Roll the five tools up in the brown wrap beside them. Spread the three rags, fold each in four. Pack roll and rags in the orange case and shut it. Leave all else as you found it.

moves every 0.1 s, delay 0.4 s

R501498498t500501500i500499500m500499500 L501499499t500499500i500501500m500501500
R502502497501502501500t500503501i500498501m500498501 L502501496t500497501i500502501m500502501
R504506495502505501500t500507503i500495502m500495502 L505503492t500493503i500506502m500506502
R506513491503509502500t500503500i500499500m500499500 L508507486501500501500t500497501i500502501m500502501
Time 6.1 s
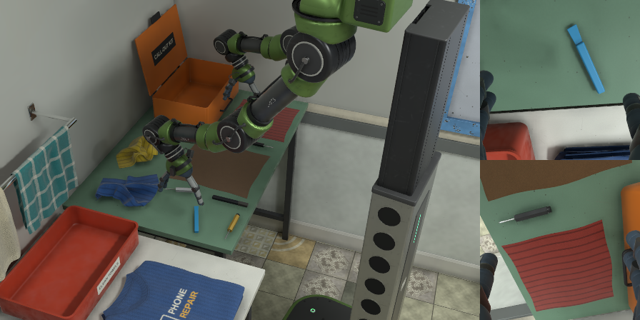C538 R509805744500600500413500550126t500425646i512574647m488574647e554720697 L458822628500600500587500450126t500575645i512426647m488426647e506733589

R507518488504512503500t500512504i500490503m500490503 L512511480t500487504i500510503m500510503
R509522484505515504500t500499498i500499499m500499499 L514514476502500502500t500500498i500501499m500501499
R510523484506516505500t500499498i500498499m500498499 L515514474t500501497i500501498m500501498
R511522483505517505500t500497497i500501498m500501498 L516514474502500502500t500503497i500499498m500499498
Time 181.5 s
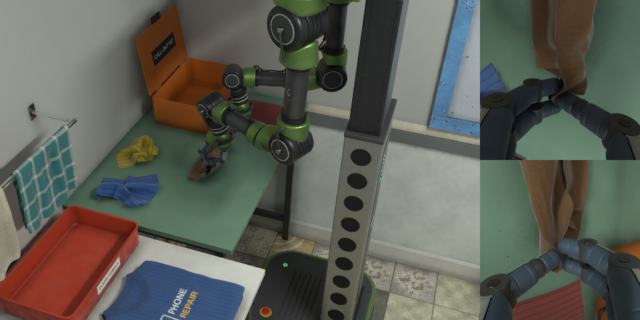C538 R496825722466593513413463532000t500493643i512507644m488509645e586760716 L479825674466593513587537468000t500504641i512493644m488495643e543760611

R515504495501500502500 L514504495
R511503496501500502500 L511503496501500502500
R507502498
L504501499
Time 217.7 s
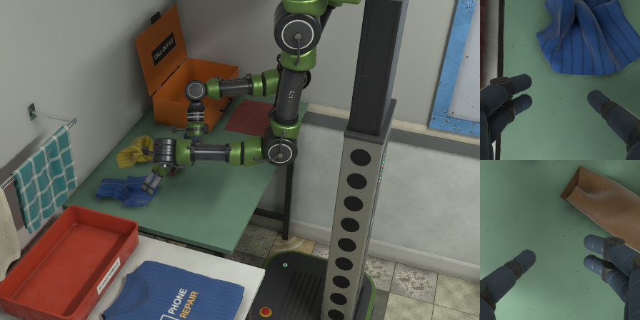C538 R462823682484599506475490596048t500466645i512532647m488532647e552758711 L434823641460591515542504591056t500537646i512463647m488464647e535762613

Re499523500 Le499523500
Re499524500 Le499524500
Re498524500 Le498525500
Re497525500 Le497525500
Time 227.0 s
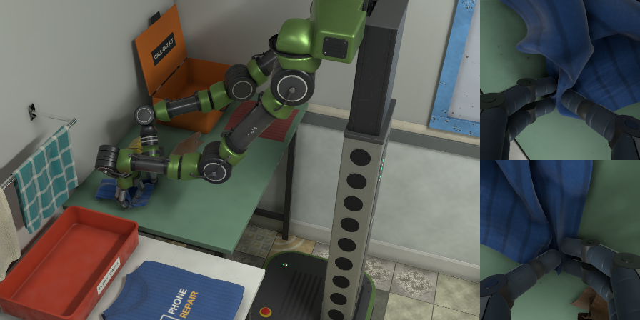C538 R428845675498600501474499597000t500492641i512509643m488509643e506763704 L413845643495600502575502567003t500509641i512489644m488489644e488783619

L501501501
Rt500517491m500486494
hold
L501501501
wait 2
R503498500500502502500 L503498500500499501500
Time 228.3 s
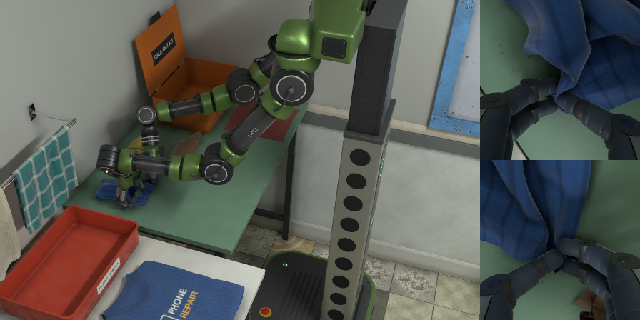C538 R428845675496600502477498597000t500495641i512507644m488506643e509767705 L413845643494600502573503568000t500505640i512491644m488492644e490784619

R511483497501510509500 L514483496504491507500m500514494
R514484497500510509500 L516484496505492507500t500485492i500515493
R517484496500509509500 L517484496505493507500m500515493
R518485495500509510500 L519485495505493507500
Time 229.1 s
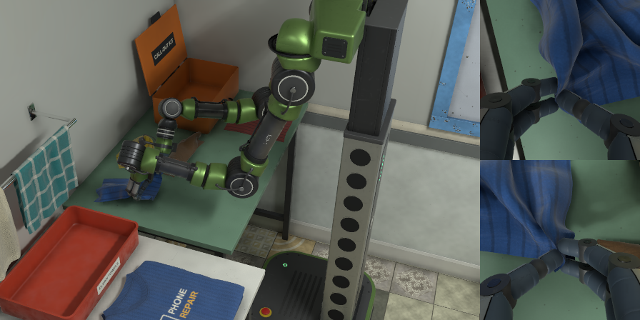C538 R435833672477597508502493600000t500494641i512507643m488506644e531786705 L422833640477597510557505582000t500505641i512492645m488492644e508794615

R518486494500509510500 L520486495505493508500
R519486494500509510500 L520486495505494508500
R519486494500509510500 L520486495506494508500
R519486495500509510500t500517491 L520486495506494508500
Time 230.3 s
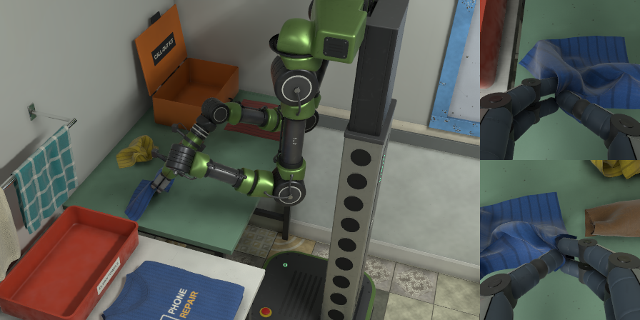C538 R452819667450584519534500594000t500495642i512507644m488506644e560798707 L440819635449584519535501594000t500505641i512492645m488492644e542800613

hold
hold
hold
L502499501
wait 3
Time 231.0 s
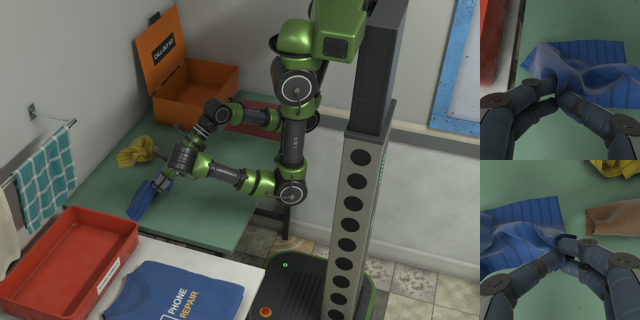C538 R452819666449584518534500594000t500495642i512507644m488506644e561798707 L440819635449584519535500594000t500505641i512492645m488492644e544800613

hold
R501496501 L501496500
R501490501e499491500 L501490500e500491500
R501482501e499483500 L501482500e500483500
R501475500e499476499 L501476501e500476500
R502470500e498474499 L501471501e499475500
R502469500e498474499 L501469501e498474500
R501470501e498474499 L501469500e498474500
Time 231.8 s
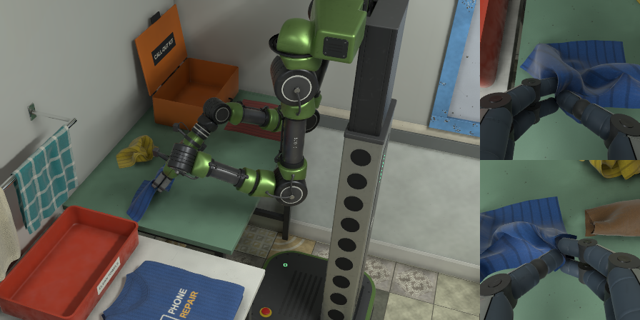C538 R452818666449584518534500594000t500495642i512507644m488506644e561797707 L440818635449584519535500594000t500505641i512492645m488492644e544800613

R501473501e499474499 L501472500e499475500
R501475501e499475500 L501475500e500475500
R501475500e500475500 L501475501e501475500
R502475500e500475500 L501475501e501475500
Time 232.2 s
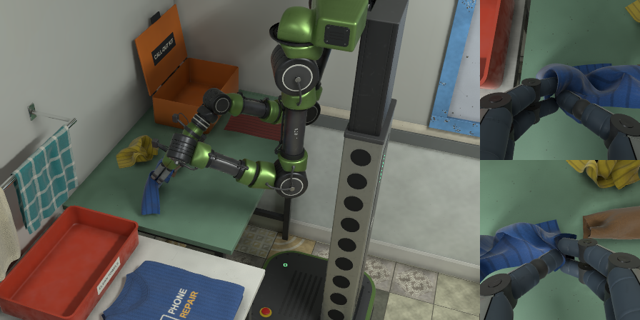C538 R452808666449584518534500594000t500495642i512507644m488506644e561789707 L440808635449584519535500594000t500505641i512492645m488492644e543791613

R502474500e499475500 L501474501e500475500
R502475501e500475500 L501475500e500475500
R501474501e499475500 L501474500e500475500
R501475501e499475500 L502474500e500475500
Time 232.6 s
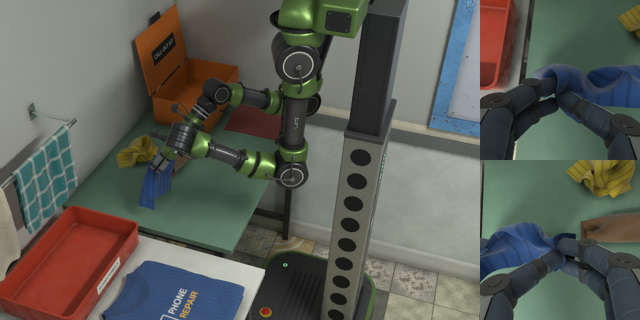C538 R452799666449584518534500594000t500495642i512507644m488506644e561780707 L440799635449584519535500594000t500505641i512492645m488492644e543782613

R501475500e499475499 L502474501e500475500
R501475500e499475499 L502475501e501475500
R501477500e500475500 L501477501e501475500
R501482501e501476500 L501483500e502476500
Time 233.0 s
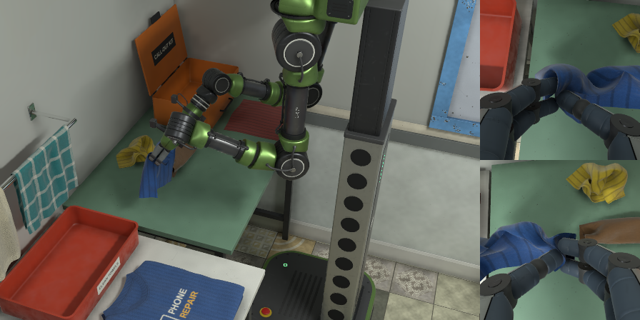C538 R452788666449584518534500594000t500495642i512507644m488506644e561768707 L440789635449584519535500594000t500505641i512492645m488492644e543771613

R502490501 L501490500
hold
hold
hold
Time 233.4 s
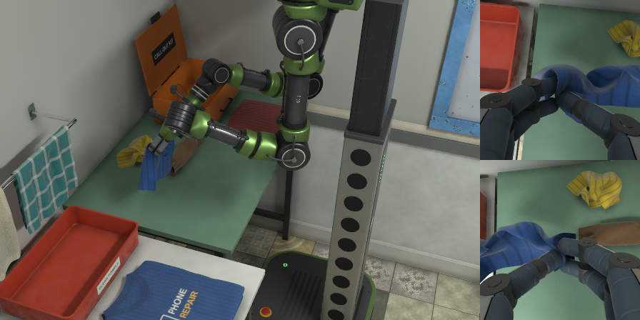C538 R452781666449584518534500594000t500495642i512507644m488506644e561762707 L440781635449584519535500594000t500505641i512492645m488492644e543764613

hold
hold
hold
hold
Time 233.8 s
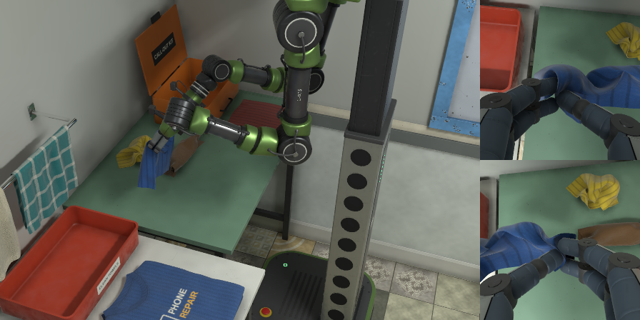C538 R452779666449584518534500594000t500495642i512507644m488506644e561758707 L440779635449584519535500594000t500505641i512492645m488492644e544760613

hold
hold
hold
hold
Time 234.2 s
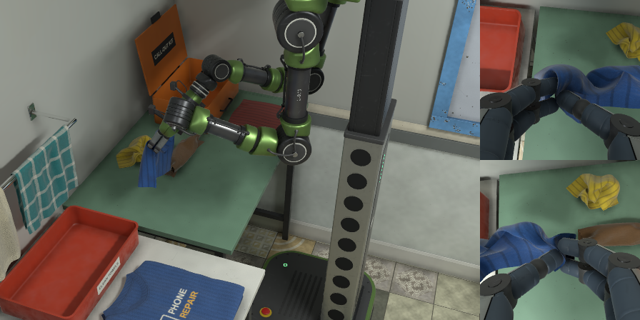C538 R452779666449584518534500594000t500495642i512507644m488506644e561758707 L440779635449584519535500594000t500505641i512492645m488492644e544760613

hold
hold
hold
hold
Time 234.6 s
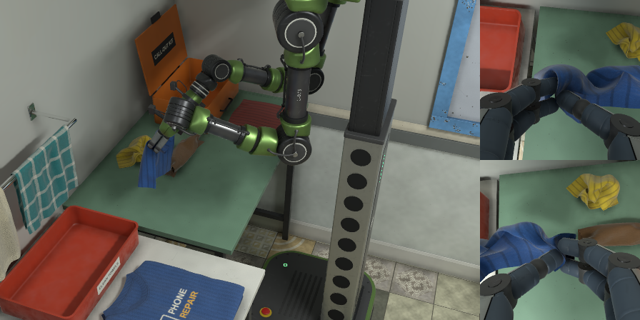C538 R452779666449584518534500594000t500495642i512507644m488506644e561758707 L440779635449584519535500594000t500505641i512492645m488492644e544760613

hold
hold
hold
R503499500500500499500 L504499500499501501500
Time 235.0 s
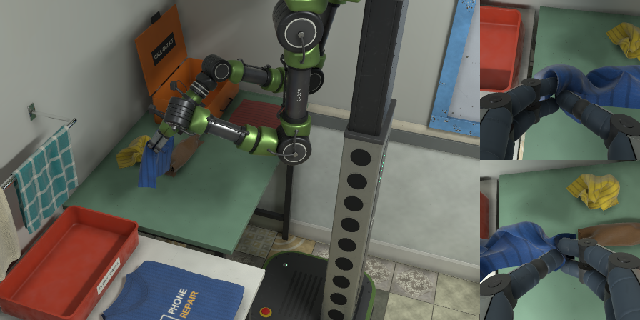C538 R452779666449584518534500594000t500495642i512507644m488506644e561758707 L440779635449584519535500594000t500505641i512492645m488492644e544760613

R506500499 L506500499498504502500
R509500497499500498500 L509502497496507503500
R512501497499500497500 L511503496495509503500
R513500496499500496500 L513503495494510504500
R513501496499500495500 L514503495493510504500
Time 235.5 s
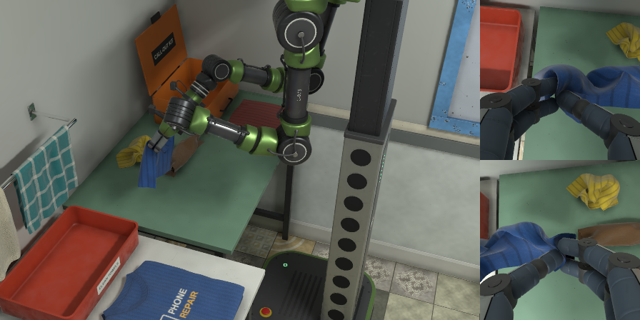C538 R452779666449584518534500594000t500495642i512507644m488506644e561758707 L440779635449584519535501594000t500505641i512492645m488492644e544760613

R513501496498500495500 L514503495493510504500
R513501496498500496500 L513503496493510504500i500515493
R513501496498500496500 L513503496494511504500
R513501496499500496500i500486494 L513504496493511504500
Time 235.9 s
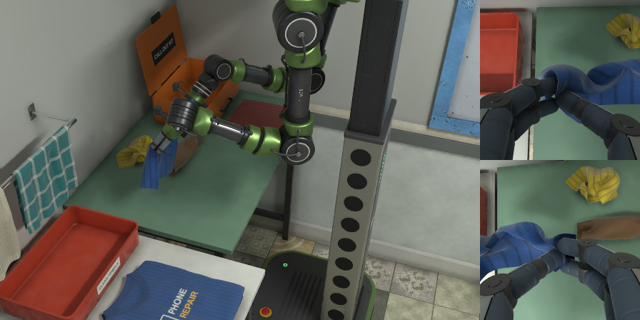C538 R455779665452586518534500594000t500495642i512507644m488506644e562758708 L443780633448583519544507589000t500505641i512492645m488492644e546760613

R513501497499500496500 L514503495493511504500
R513501497498501496500 L513503495493510504500
R513501497498500496500 L514503495494510503500
R513501496498500496500m500486493 L513504495494510503500
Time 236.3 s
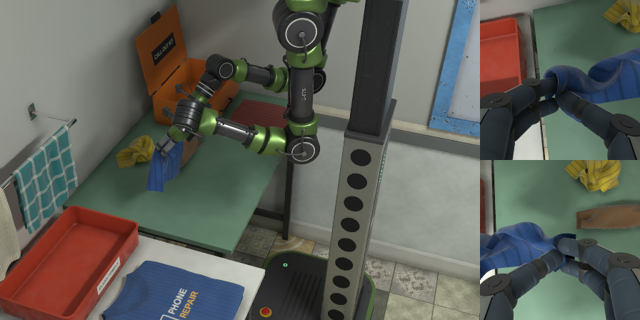C538 R459780663456589516534500594000t500495642i512507644m488506644e563758708 L448781631446582519554517582000t500505641i512492645m488493644e550760613

R512501497499500496500 L511503496495509503500
R509501497499500497500 L509502497496507503500
hold
hold
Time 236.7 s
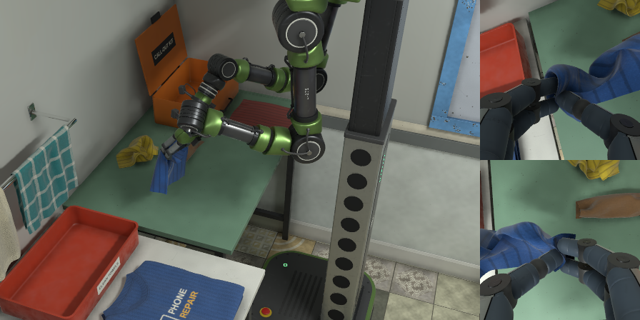C538 R464781662461591514535500594000t500494642i512506644m488506644e564759708 L452783629444581520563526573000t500505641i512492645m488493644e554760614

L501499500499500500500
hold
hold
hold
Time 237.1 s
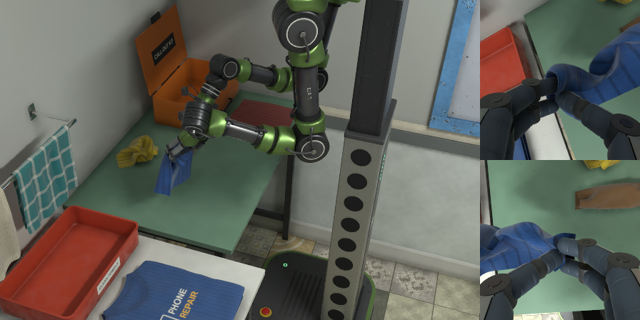C538 R467781661465593513535500594000t500494642i512506644m488506644e565759708 L455784628444580521569531565000t500505641i512492645m488493644e556759614

hold
hold
hold
hold
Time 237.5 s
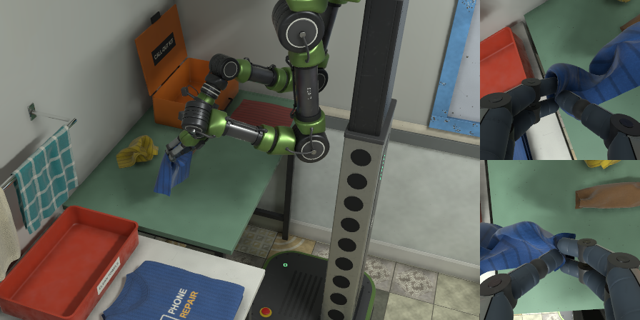C538 R467781661465593513534500594000t500494642i512506644m488506644e565759708 L455784628444580521569532565000t500505641i512492645m488493644e556759614

hold
hold
hold
R500499498 L500500498500500501500
R498500494 L498501494501500501500
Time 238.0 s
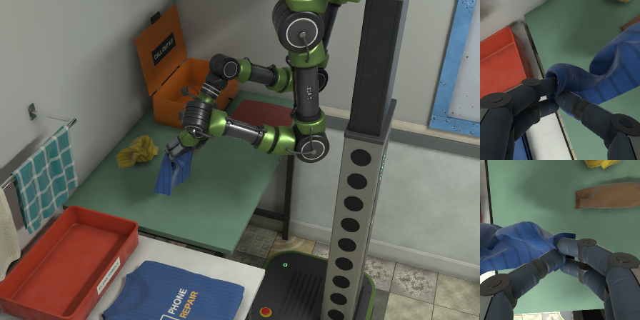C538 R467781661465593513534500594000t500494642i512506644m488506644e565759708 L455784628444580521569532565000t500505641i512492645m488493644e556759614

R495501489 L496502489502499502500
R493502485 L494503485502498502500
R492501482 L493504483502498502500
R492501482 L492504483502498502500
R492502482 L492504483502498502500
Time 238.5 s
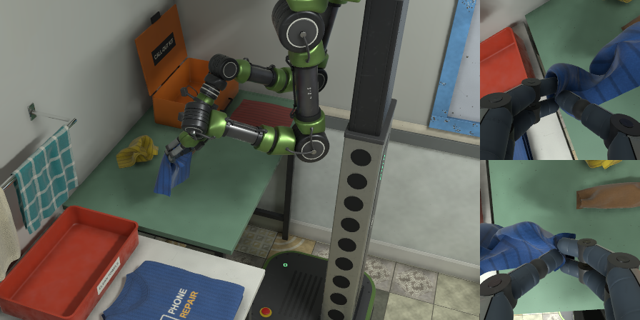C538 R466781660465593513535500594000t500494642i512506644m488506644e564759708 L454784627443579521569532565000t500505641i512492645m488493644e556759614

R492502483 L492503484502498503500
R493503484 L493504484
R494504485 L494505485501499502500
R496508489499500499500 L496508488501499501500
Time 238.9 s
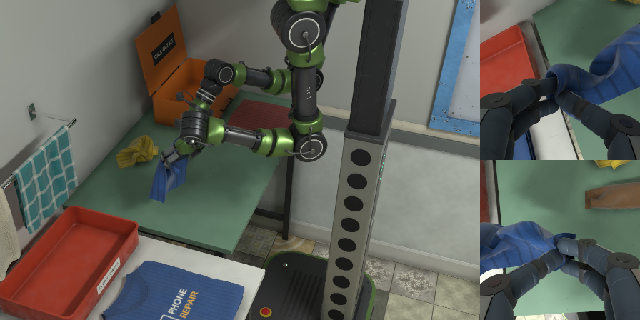C538 R463782653465593513535500594000t500494642i512506644m488506644e560758705 L451786621441577522566532568000t500505641i512492645m488493644e554759615

R498511493499500498500 L498510492501498500500
R501514497498500497500 L500513496500499499500
R503516500498500496500 L502515499499499497500
R505518503498500496500 L504517501499500497500
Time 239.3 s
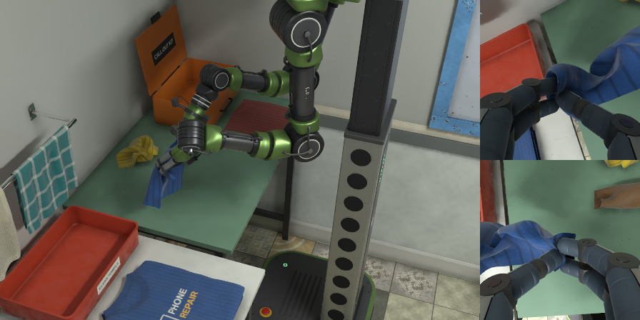C538 R460784648465593513535500594000t500494642i512506644m488506644e556756701 L448787615438575523565532569000t500505641i512492645m488493644e552760616

R506518504499500497500 L505517502499500496500
R508517505499500497500 L507517504499500496500
R510516506499500497500 L508516506498499495500
R511516508499500497500 L510515507498499495500
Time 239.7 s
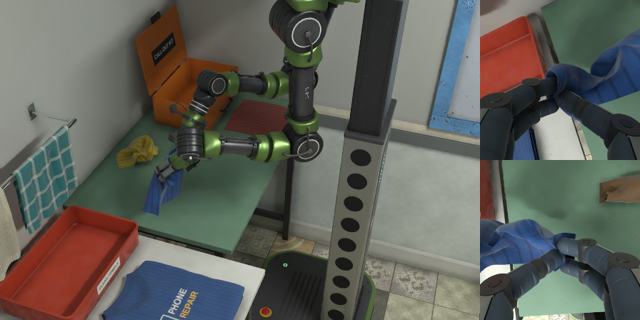C538 R460789646469594511535500594000t500494642i512506644m488506644e555756701 L448793614440577522564530570000t500505641i512492645m488493644e551760616

R512516509499500497500 L511514508499499494500
R511515509499500497500 L511514508499499494500
R511515508499500498500 L511514509499499494500
R512515508499500498500 L511514508499498494500
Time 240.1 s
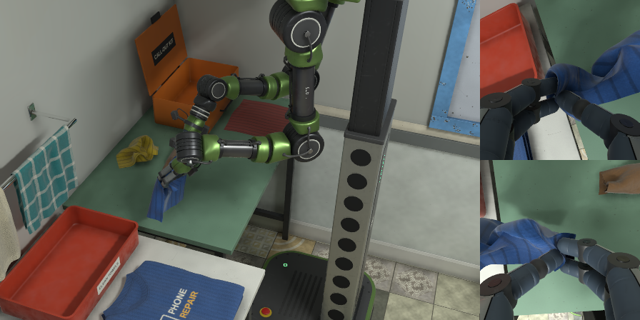C538 R463796648473596510535500594000t500494642i512506644m488506644e557757703 L450800615444581520566528570000t500505641i512492645m488493644e552760616

R513516508499500498500 L512513508499498494500
R513515507499500498500 L513513507499498494500
R513515506499500497500 L514513507499498494500
R513515506 L514513507499497494500
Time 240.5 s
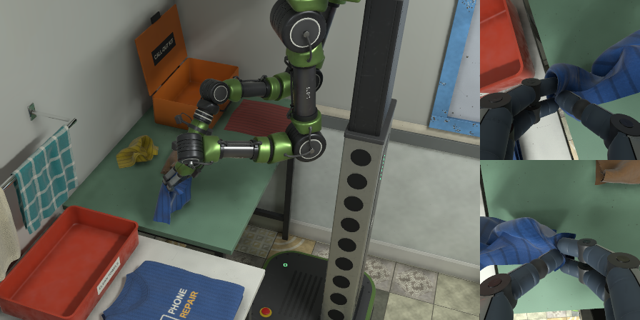C538 R466802651476597509535500594000t500494642i512506644m488506644e561758705 L454805618450585518566524571000t500505641i512492645m488493644e554759616

R513515506499500498500 L514513507499497494500
R513516506499500498500 L513513506500497494500
R513515505499500498500 L514513506500497494500
R513515505499500498500 L514513505500497494500
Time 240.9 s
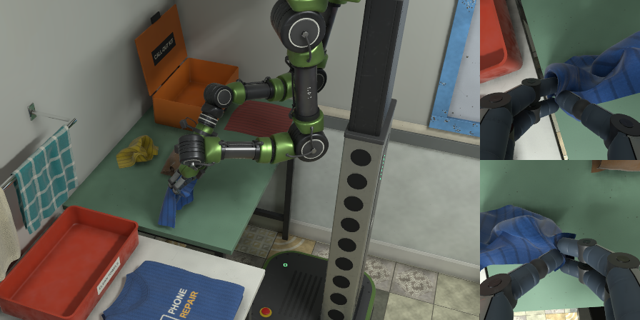C538 R471807653479597508535500594000t500494642i512506644m488506644e564759707 L458810620456589516566520573000t500505641i512492645m488493644e556759615

R513515505500500498500 L514513505499497494500
R512512505500500498500 L512511505499497494500
R509509503 L509508504
R506505502 L506504502500498497500
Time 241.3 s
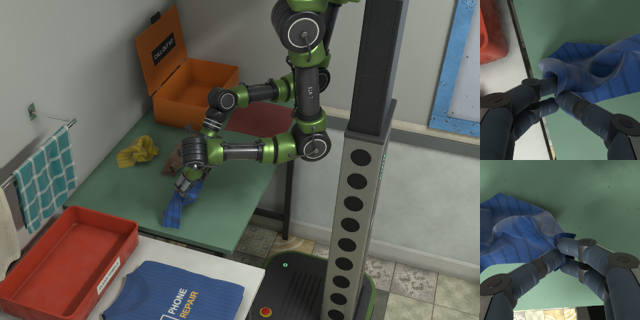C538 R474812654481598507535500594000t500494642i512506644m488506644e567759709 L462814622462591514565516575000t500505641i512492645m488493644e557759615

L503501501500499499500
hold
hold
hold
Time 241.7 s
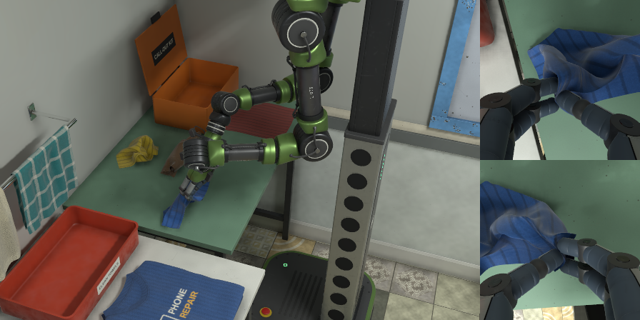C538 R478817656483598507535500594000t500494642i512506644m488506644e569760710 L466819623468594512563512577000t500505641i512492645m488493644e559759615

hold
hold
R499495500 L499496500500500501500
R496489500 L496492501500501502500
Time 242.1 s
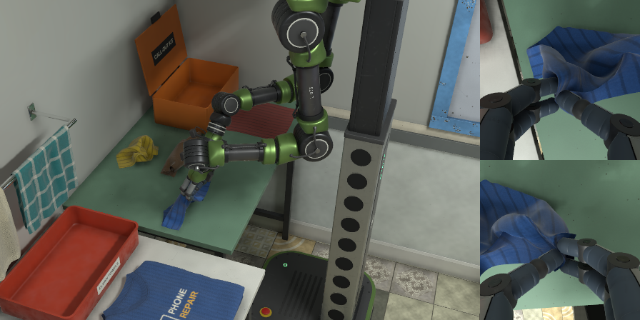C538 R478817656483598507535500594000t500494642i512506644m488506644e570760710 L466819623468594512563512577000t500505641i512492645m488493644e559759615

R492482501500500501500 L492486501501501503500
R490476501500500502500 L489481502501501504500
R488473501501500502500 L487478502501501505500
R488472500501500503500 L487478502501501506500
R487472500 L486478502502501506500
R488472500501500502500 L486479502502501505500
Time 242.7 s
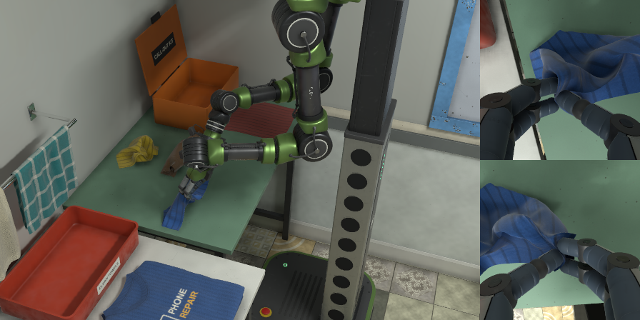C538 R477814656483598506535500594000t500494642i512506644m488506644e568759710 L465816623466593512563513577000t500505641i512492645m488493644e558759615

R487472500501500502500 L485479502501501505500
R486473500501500502500 L484480502501501505500
R485475501501500502500 L483482501501501505500
R483476501501500502500 L482483501502501505500
